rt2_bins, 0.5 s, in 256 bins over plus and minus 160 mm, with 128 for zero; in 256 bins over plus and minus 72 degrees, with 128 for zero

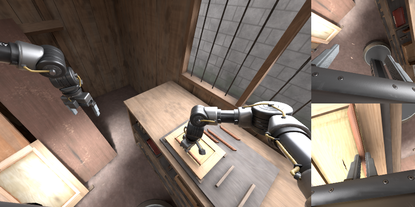R 453 -161 64, -3 -2 -100, -65 76 0, 13. L 495 393 300, 0 0 -100, 0 -100 0, 110. Base. Camera 132 6 758, 71 6 -70, 8 -100 0

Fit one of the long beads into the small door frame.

0 127 127 123 128 128 128 254 128 128 128 128 128 128 0 128 128 128
